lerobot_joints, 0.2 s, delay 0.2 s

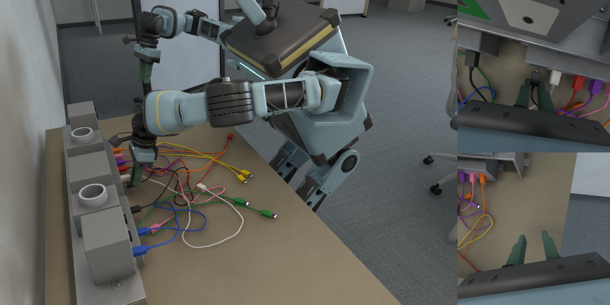R joints 130 80 -85 124 92 -85 25, 448 -363 192, 28 10 -96, 33 -94 -1, 32. L joints 132 18 -117 91 82 -61 77, 587 71 48, 31 -1 -95, 0 -100 1, 16. Torso joints 361. Base. Camera 677 968 680, -34 -78 -53, -91 40 0
{"right_j1.pos": 130.0, "right_j2.pos": 80.4, "right_j3.pos": -85.4, "right_j4.pos": 124.1, "right_j5.pos": 92.4, "right_j6.pos": -85.0, "right_j7.pos": 25.1, "right_grip.pos": 29, "left_j1.pos": 131.5, "left_j2.pos": 17.6, "left_j3.pos": -116.9, "left_j4.pos": 91.3, "left_j5.pos": 82.2, "left_j6.pos": -61.2, "left_j7.pos": 77.3, "left_grip.pos": 14, "t1.pos": 361.4, "forward.pos": 0.0, "left.pos": 0.0, "turn_left.pos": 0.0}

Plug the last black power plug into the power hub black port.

{"right_j1.pos": 130.0, "right_j2.pos": 80.1, "right_j3.pos": -85.4, "right_j4.pos": 123.7, "right_j5.pos": 92.4, "right_j6.pos": -85.0, "right_j7.pos": 24.9, "right_grip.pos": 29, "left_j1.pos": 131.2, "left_j2.pos": 15.9, "left_j3.pos": -117.4, "left_j4.pos": 86.1, "left_j5.pos": 84.6, "left_j6.pos": -60.2, "left_j7.pos": 73.2, "left_grip.pos": 7, "t1.pos": 360.6, "forward.pos": -0.2, "left.pos": 0.0, "turn_left.pos": 0.0}
